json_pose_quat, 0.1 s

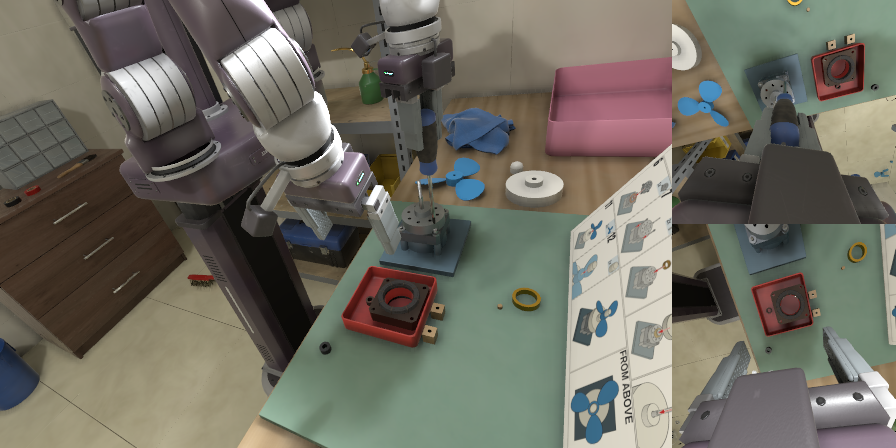R 380 -232 214, 3 26 -97, 99 -10 1, 94. L 423 -49 260, -1 0 -100, -47 -89 0, 29. Base. Camera 584 -545 497, -49 66 -57, 87 43 -24
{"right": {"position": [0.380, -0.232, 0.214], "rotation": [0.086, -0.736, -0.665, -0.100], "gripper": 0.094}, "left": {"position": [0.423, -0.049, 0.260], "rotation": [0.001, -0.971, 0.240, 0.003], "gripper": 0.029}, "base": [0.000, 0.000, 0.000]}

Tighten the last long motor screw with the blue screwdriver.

{"left": {"position": [0.422, -0.052, 0.260], "rotation": [0.001, -1.000, -0.020, 0.004], "gripper": 0.000}}
